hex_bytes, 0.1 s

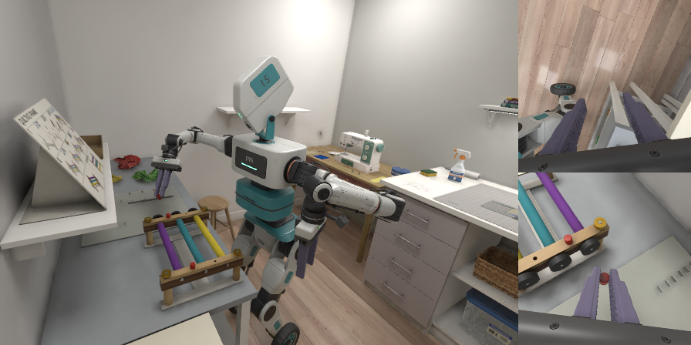R -412 531 1063, -10 81 -58, -99 0 17, 15. L 176 535 641, 0 100 0, -53 0 -85, 60. Base. Camera 709, 2 35 94, 100 -7 0

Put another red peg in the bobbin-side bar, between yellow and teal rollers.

89B70784C8388087C0F02800800800800800800872800800800
